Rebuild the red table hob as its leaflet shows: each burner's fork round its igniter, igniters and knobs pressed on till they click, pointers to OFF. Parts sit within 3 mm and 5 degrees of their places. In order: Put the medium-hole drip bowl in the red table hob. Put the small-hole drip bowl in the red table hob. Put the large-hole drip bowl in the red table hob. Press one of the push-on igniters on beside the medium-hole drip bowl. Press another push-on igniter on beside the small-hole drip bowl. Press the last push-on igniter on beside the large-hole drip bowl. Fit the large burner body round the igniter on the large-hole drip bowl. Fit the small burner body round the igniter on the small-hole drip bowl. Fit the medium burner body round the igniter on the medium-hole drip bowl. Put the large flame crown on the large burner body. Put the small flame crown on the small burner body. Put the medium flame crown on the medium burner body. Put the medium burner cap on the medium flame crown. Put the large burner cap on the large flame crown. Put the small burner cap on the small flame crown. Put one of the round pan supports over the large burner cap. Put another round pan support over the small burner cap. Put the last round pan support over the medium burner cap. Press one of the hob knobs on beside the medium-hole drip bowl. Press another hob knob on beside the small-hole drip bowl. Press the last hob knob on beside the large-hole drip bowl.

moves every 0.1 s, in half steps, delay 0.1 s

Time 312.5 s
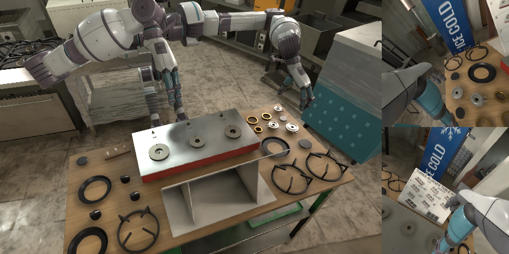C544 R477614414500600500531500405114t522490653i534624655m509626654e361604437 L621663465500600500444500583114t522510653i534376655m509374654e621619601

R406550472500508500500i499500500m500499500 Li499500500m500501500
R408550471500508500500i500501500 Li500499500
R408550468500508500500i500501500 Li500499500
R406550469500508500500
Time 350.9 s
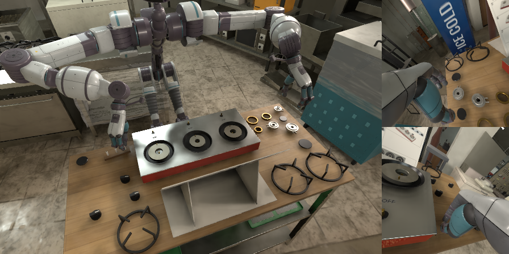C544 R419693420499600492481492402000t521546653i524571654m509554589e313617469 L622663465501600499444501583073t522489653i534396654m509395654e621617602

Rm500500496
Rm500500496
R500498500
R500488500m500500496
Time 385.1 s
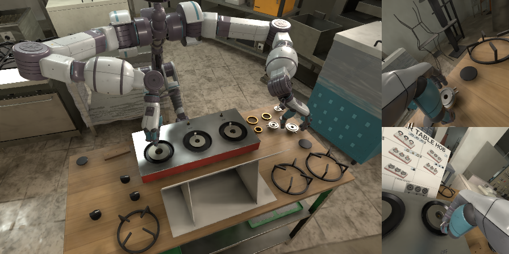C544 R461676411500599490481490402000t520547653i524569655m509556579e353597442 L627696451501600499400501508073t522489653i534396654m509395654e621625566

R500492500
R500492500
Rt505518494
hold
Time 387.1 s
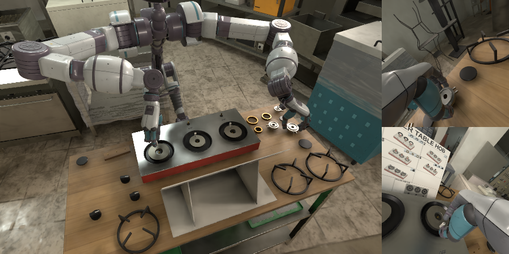C544 R461674411500600490481490402010t522536654i523580655m509554592e353596442 L627696451501600499400501508052t522479653i534407654m509406654e621625566

R500472500m500500501
R500472500
R500478500
R500484500
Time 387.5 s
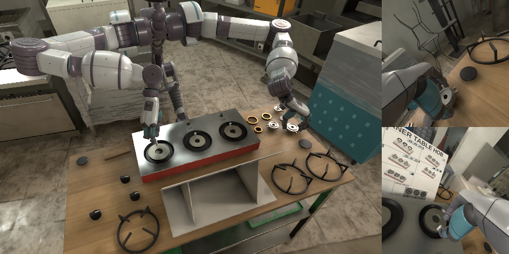C544 R461669411500600490481490402010t522536654i523580655m509554593e352593443 L627696451501600499400501508052t522480653i534407654m509407655e621625566

R500492500
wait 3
Rt499499500i499502501
Rt499488502i498515502
Rt499471502i498532501
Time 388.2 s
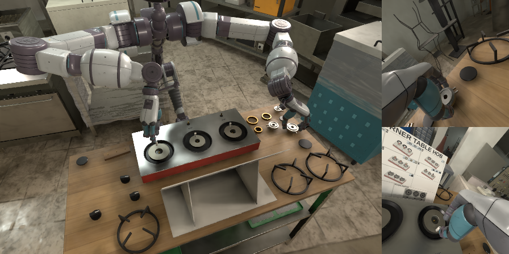C544 R461667411500600490481490402012t521536654i523582656m509554593e352592443 L627696451501600499400501508052t522480653i534407654m509407655e621625566

Rt500462500i499538499
Rt501464497i500533496
Rt501477496
hold
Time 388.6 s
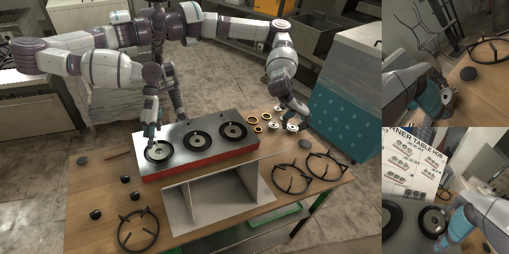C544 R461668411500600490481490402076t521493654i521625654m509554593e352592443 L627696451501600499400501508052t522480653i534407654m509407655e621625566

Rt500496499
hold
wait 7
R497500500t500502501i500497501 L500496500
R480494499t500505502i500490502 L500480500
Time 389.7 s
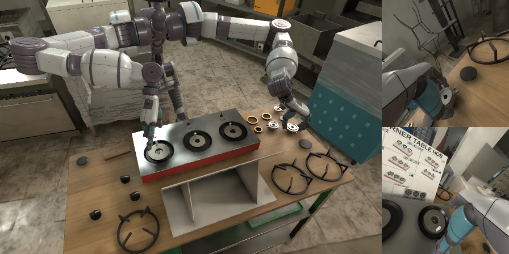C544 R461668411500600490481490402085t521486652i522629653m509554593e352592443 L627696451501600499400501508052t522480653i534407654m509407655e621625566

R458486495t500508501i500487501 L496458498
R429486494501500499500t500510501i500487501 L478434493500506500500
R408494495503500500500t500511500i500490500e407512553 L455420487500514500500e500474497
R396502493504500499500i500490500e400518563 L433422480500530500500e502472496
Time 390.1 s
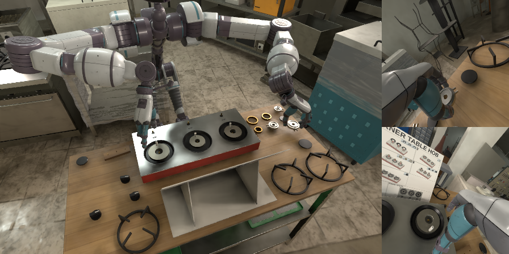C544 R450666410500600491481491402068t522495654i522614655m509554593e338594451 L624686450500600499401501510052t522480653i534407654m509407655e621622566

R394506492i500490495e401526570 L419430474500542500500e500476497
R396510490503500500500t500502498i501490490 L411444471501550501500e499482493
R397512492504500502500t500506499i501493490 L405452468501552501500e499484490
R397516492t500509500i501496492 L399460468500552500500e496488481
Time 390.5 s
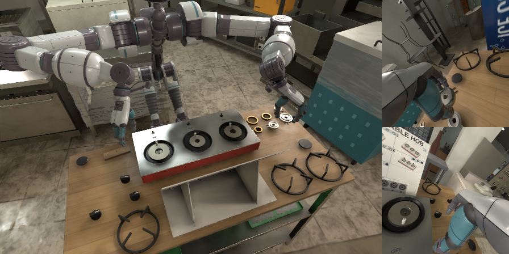C544 R428667408500600493481493402053t522503653i522599647m509554593e318600466 L607672444501600500409501540052t522480653i534407654m509407655e621617564

R397520492503500500500t500509498i501496492 L395464466500554500500e495490477
R397522492503500500500t501510492 L395468466500554503500e494492473
R397524492t502511484 L395472466500554503500e493492469
R398530493503500500500t501508492i500499500 L395476466500554503500e493492469
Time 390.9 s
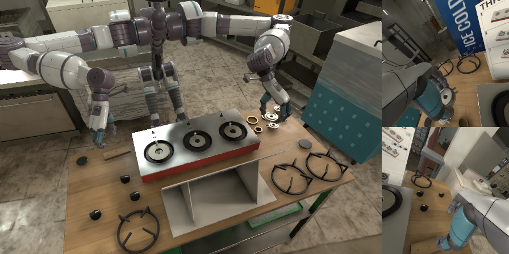C544 R406671407500600496481496402037t523517648i524594638m509554593e303610483 L585665437501600500431501572052t522480653i534407654m509407655e620616559

R403534492t499502503i501496499m500500498 L394476465500554503500e492490464
R405542492503500500500t499498501i500501500m499500500 L392482466500552503500e488496454
R408550492t500500495i500501500 L392488466500552503500e486498453
R420558493503500500500t500503496i500499500m500500499 L392484463499554501500e485496451
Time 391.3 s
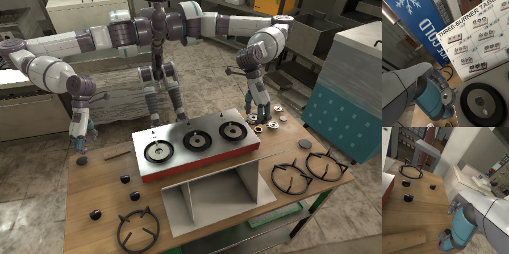C544 R386679405500600498482498402032t523521644i524593637m508554592e293618500 L562661430501600500463500593052t522480653i534407654m509407655e617614549

R432566494t501500497i500501500m500500501 L392486463499554501500e480498443
R456566497t501500497 L392494463500554503500e478500441
R479550498m500500501 L392494463500554503500e473500435
R494530500t500500497 L392494463500556503500e469504431
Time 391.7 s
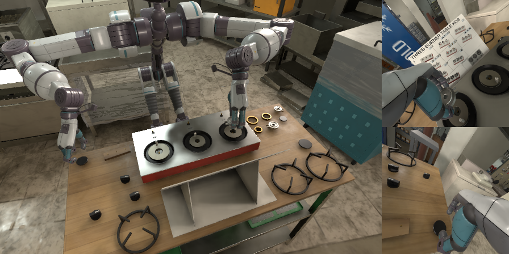C544 R373692404500600500482500402032t524522638i524594637m508554593e291621506 L540658423501600500502500600052t522480653i534407654m509407655e612613537

L391498465500556503500e466504431
R500500500 L391498465500554503500
L391498465500554503500
L391508465500556503500e448518417
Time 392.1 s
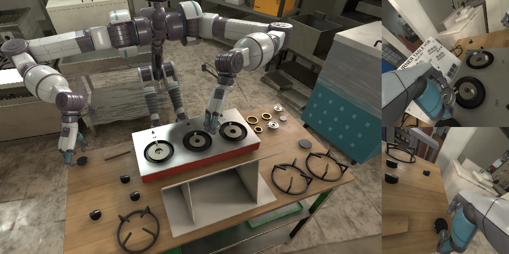C544 R373694404499600499482499402032t524522636i524594637m508554593e291620506 L517657415501600500541500591052t522480653i534407654m509407655e604614521

L391506462500558503500e442516417
L392510463499558501500e434520417
L391510465499558501500e425524416
L394520467500558503500e418532415
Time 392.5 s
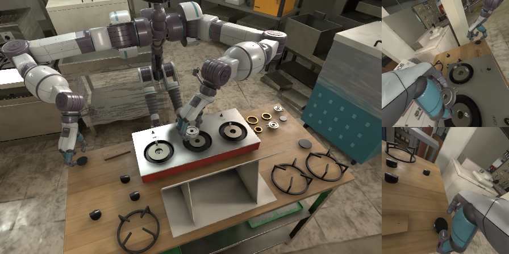C544 R373694404500600499482499402032t524522636i524594637m508554593e291620506 L494659407501600499575500566052t522480653i534407654m509407655e590618503

L395528466501560501500e410538417
L401534466499560501500e403540421
L409542469499558501500e402538430
L436550480499542501500
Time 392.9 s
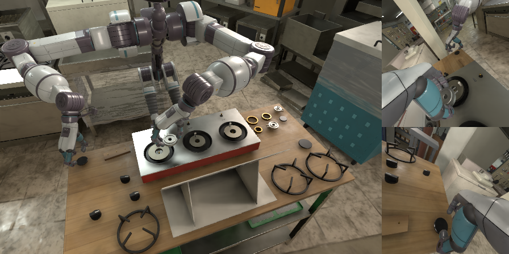C544 R373694404499600499482499402032t524522636i524594637m508554593e291621506 L472665400500600499596500528052t522480653i534407654m509407655e570626486

L462546489500522500500
L487526495
L497510500
L503498500497500500500
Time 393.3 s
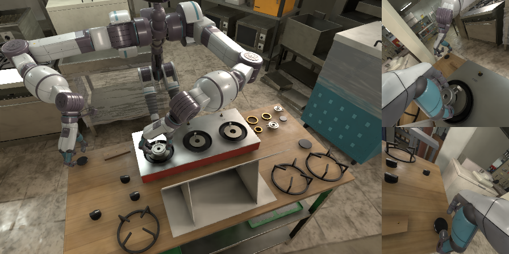C544 R373695404500600499482499402032t524522636i524594637m508554593e291621506 L465673398500600500599500514052t522480653i534407654m509407655e564630483

hold
hold
L497504503501498501500
L495508507
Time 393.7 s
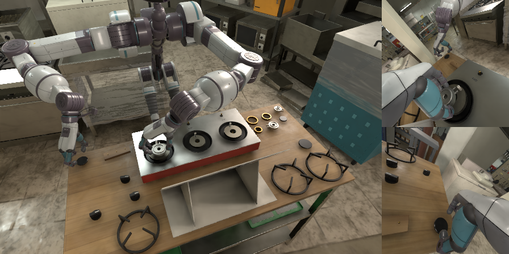C544 R373695404500600499482499402032t524522636i524594637m508554593e291621506 L465673398500600499599500513052t522480653i534407654m509407655e564631483

L497508511
L497502511t500487498
L495500510
L495502510
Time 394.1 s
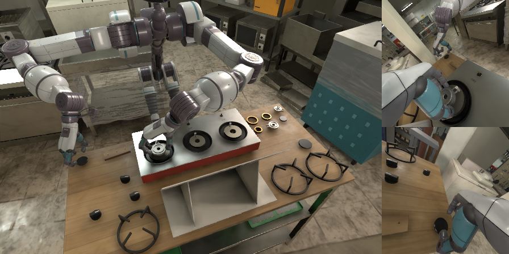C544 R373695404500600499482499402032t524522636i524594637m508554593e291621506 L465674400499600499599501514052t521479653i534407654m509407655e565632483

L498506507
L501510501
L500512500
L500512500
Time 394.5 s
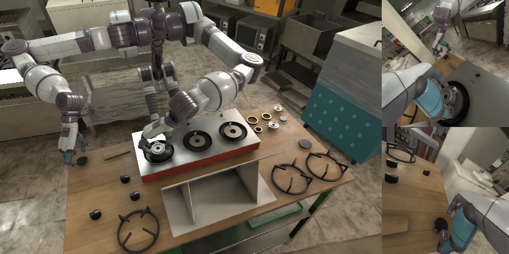C544 R373694404500600499482499402032t524522636i524594637m508554593e291621506 L464676401499600499599501514052t522479653i534407655m509407655e566633484

L500508500
hold
hold
Lt500494499i500503499m500503499
Lt500499500i500500501m500501500
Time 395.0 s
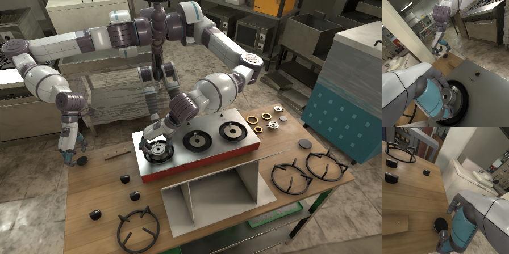C544 R373695404500600499482499402032t524522636i524594637m508554593e291621506 L464677401499600499599501514052t522479653i534407655m509407655e566633484

Lt500501500i500499500m500499500
hold
Lt500501500i500499500m500499500
Lt500501500i500499500m500498500
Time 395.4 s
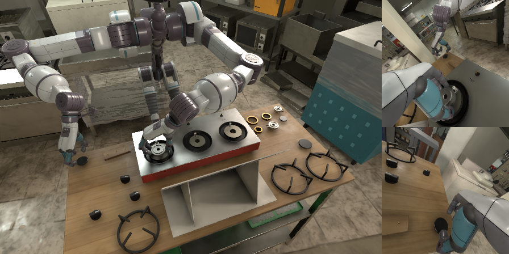C544 R373695404500600499482499402032t524522636i524594637m508554593e291621506 L464677401499600499599501514055t522481653i534405655m508405655e566633484

Lt500505500i500495500m500494500
Lt499509500i500492500m500490500
Lt499509500i500494500m501490500
Lt500502500m501492500
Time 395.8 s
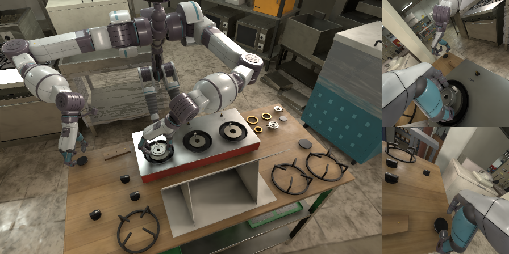C544 R373695404500600499482499402032t524522636i524594637m508554593e291621506 L464677401499600499599501514068t521487653i534399655m508399654e566633484

Lm501495500
Lm500501500
Lm500504500
hold
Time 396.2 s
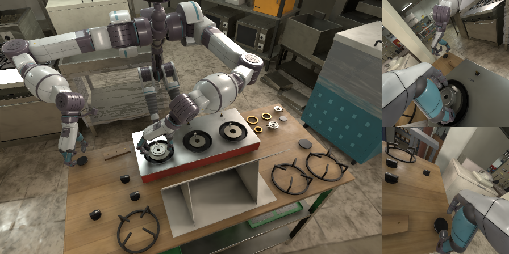C544 R373695404500600499482499402032t524522636i524594637m508554593e291621506 L464677401499600499599501514071t522487653i534398655m509394655e566633484

hold
hold
L500480500e503482500
L506460503500498500500e508470500
L524442514
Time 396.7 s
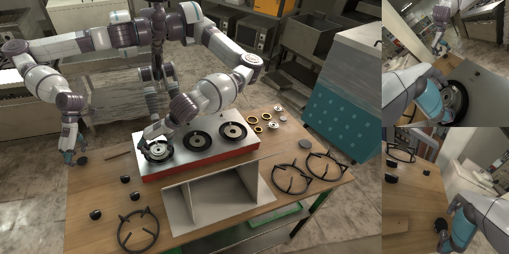C544 R373695404500600499482499402032t524522636i524594637m508554593e291621506 L464675401499600499599501514070t522487653i534398655m509397655e566630484

L547442527500496500500
L572444537500494500500
L587460547501492501500e577478557
L594470552501490501500
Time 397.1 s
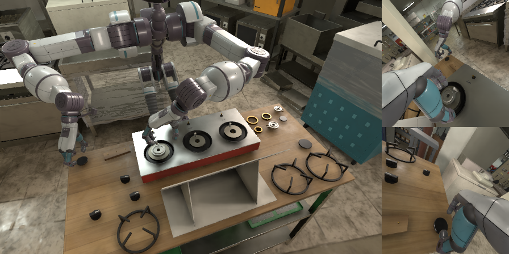C544 R373695404500600499482499402032t524522636i524594637m508554593e291622506 L475663407499600499598501518070t522487653i534398655m509397655e579625492

L596476553501488499500
L596484553501490499500
L596488553503490500500e570496579
L596494553503490500500e566492580
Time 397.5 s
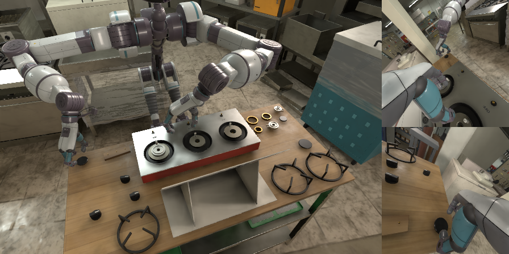C544 R373695404500600499482499402032t524522636i524594637m508554593e291621506 L495658418499600498597501526070t522487653i534398655m509397655e595624508

L597494552501490499500e563496586
L597498555501490499500e559502587
L596496553501492501500e553496587
L596502553503492500500
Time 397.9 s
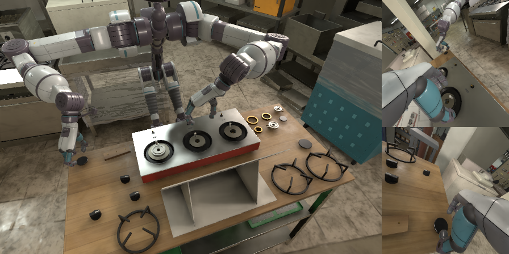C544 R373695404500600499482499402032t524522636i524594637m508554593e291621506 L516657430500600498594501533070t522487653i534398655m509397655e608624527

L597500552501490499500
L598506553501490499500
L597506552501490499500e536498595
L596508553503490500500e532494596
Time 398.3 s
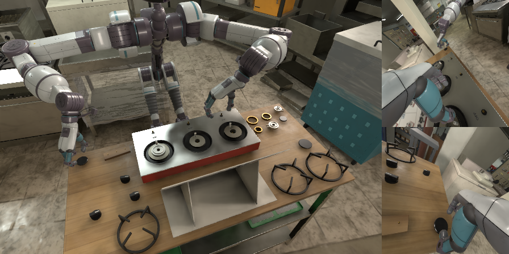C544 R373695404500600499482499402032t524522636i524594637m508554593e291621506 L536658441500600498592501539070t522487653i534398655m509397655e616624547

L594508552503490500500e526496593
L594510552501490499500e520500590
L597512552500490500500e516494588
L597514552500490500500
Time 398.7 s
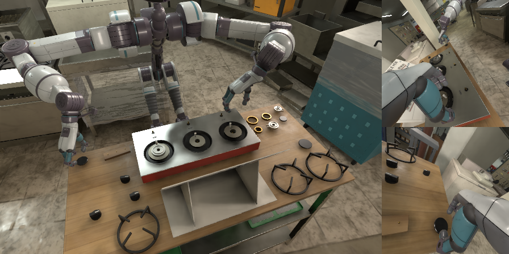C544 R373694404500600499482499402032t524522636i524594637m508554593e291621506 L556660452500600499589501546070t522487653i534398655m509397655e621623567

L596516553501490499500
L594516552501490499500
L594520552501490499500
L593524550501490499500
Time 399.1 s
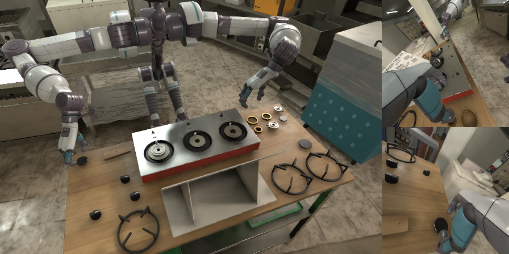C544 R373694404500600499482499402032t524522636i524594637m508554593e291621506 L577663464500600498585501553070t522487653i534398655m509397655e622623586

L593526550501490499500
L593530550500490500500
L591534552500490500500
L589540549501490499500
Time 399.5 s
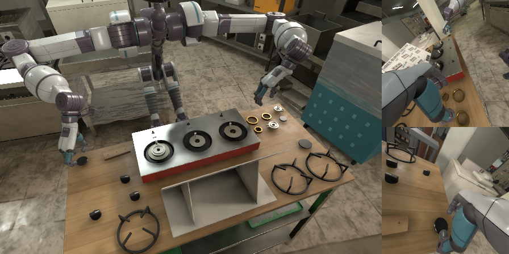C544 R373695404500600499482499402032t524522636i524594637m508554593e291621506 L596669475500600498581501559070t522487653i534398655m509397655e621622600

L586546546501490499500
L579556541501490499500
L571564538501490499500
L547564527
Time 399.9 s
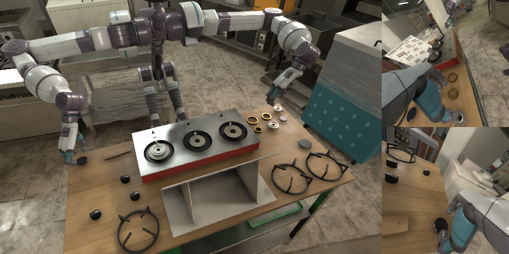C544 R373695404500600499482499402032t524522636i524594637m508554593e291621506 L614680484500600499576500564070t522487653i534398655m509397655e620621609

L526554514500496500500
L508532503
hold
hold
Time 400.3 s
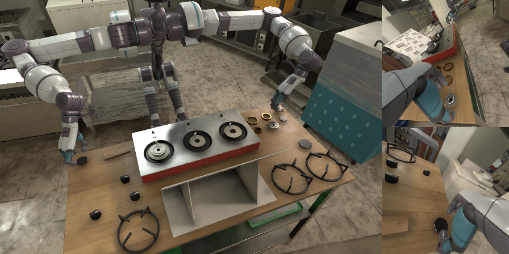C544 R373695404500600499482499402032t524522636i524594637m508554593e291621506 L619689487500600499575500566070t522487653i534398655m509397655e620621610

hold
hold
hold
L499510501500490500500t500496500i500503500m500504500
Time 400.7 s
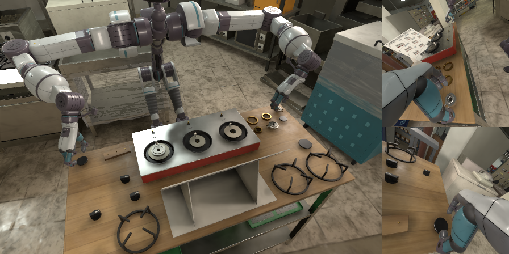C544 R373695404500600499482499402032t524522636i524594637m508554593e291621506 L619689487500600499575500566070t522487653i534398655m509397655e620621610

L497522500500480500500t500495500i500505500m500505500
L499528501500484500500t500495500i500505500m500505500
L499528501t500496500i500505500m500505500
L500522500t500496500
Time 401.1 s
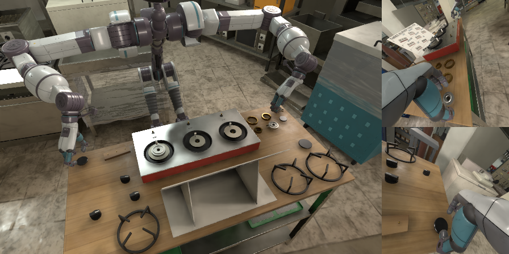C544 R373694404500600499482499402032t524522636i524594637m508554593e291621506 L619694488500600500568500573058t522482653i534403655m509403655e619621612

L500514500t500499500m500501500
L500506500t500495499i499503499m500503499
L500502500t499499500i499500500m500501500
hold
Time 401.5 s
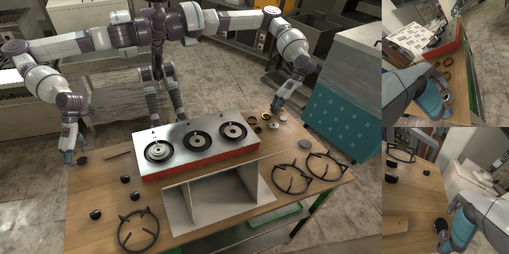C544 R373695404500600499482499402032t524522636i524594637m508554593e291621506 L619696487501600499568500573053t521479653i533405655m509406654e619621612

Li500499500
Lt500499500i501502500m500502500
Lt500495500i501505500m500505500
Li500505500m500505500
Lt500495500i500505500m500505500
Lt500496500i500505500m500505500
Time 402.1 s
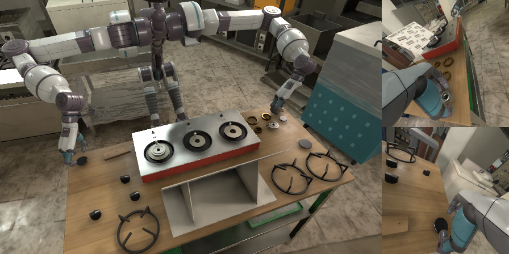C544 R373695404500600499482499402032t524522636i524594637m508554593e291621506 L619696487501600499568500573044t521475653i534410655m509411654e619621612

Lt500496500i500505500m500505500
Lt500496500i500505500m500505500
Lt500496500i500505500m500505500
Lt500501500i500501500m500502500
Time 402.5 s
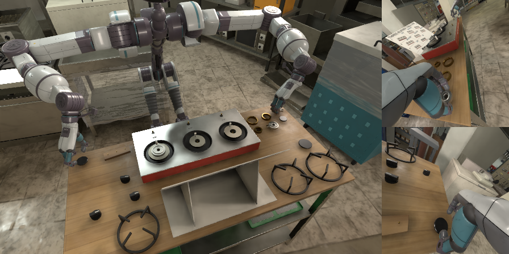C544 R373695404500600499482499402032t524522636i524594637m508554593e291621506 L619696487501600499568500573034t521471653i534416655m509417655e619621612

Lt500496499i499502499m500501499
Lt501490498i499503499m500503498
Lt501487497i499505498m500504498
Lt501488498i499505499
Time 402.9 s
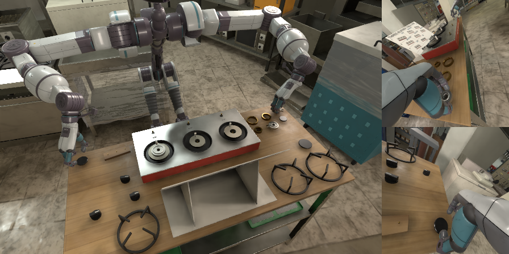C544 R373695404500600499482499402032t524522636i524594637m508554593e291621506 L619696487501600499568500573033t522470653i534416654m509417654e619621612

Li499506499m499505499
hold
hold
hold
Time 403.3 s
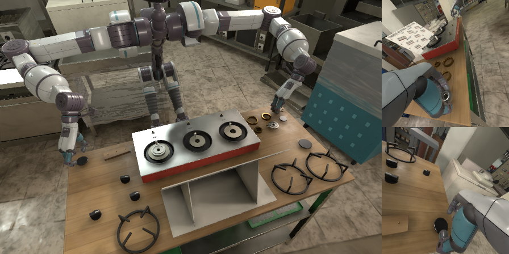C544 R373695404500600499482499402032t524522636i524594637m508554593e291621506 L619696487501600499568500573032t522470653i533416655m508418654e619621612

L500480500
L496458498500498500500
L481434488500492500500
L463424477500486500500
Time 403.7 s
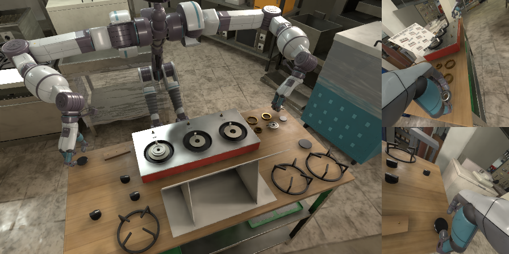C544 R373694404500600499482499402032t524522636i524594637m508554593e291621506 L618688486501600499566500575032t522470653i533416655m508418654e619620613

L443424462500474500500
L428434452500462500500
L417444446500454500500
L413452444500452500500e507498472
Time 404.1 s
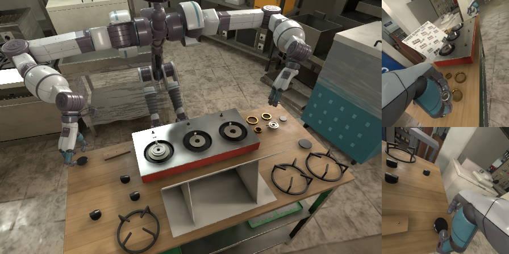C544 R373695404499600499482499402032t524522636i524594637m508554593e291621506 L603674477501600500545500589032t522470653i533416655m508418654e619620611

L410460441500452500500e512498459
L409466440497454500500t499489498
L403470437497450500500
L402470435499450499500
